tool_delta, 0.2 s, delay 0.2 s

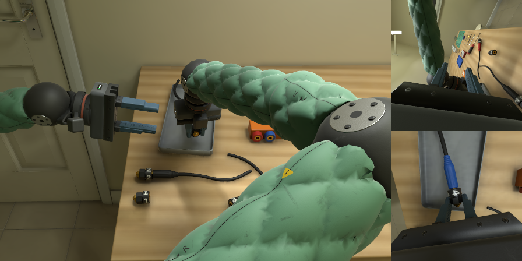R 6 671 717, -5 98 21, 98 0 21, 26. L -86 490 563, 99 16 -1, -16 98 -12, 42. Camera 1545, 1 68 73, 100 -1 0

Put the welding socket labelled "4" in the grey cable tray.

R493500526500500500474 L500500500
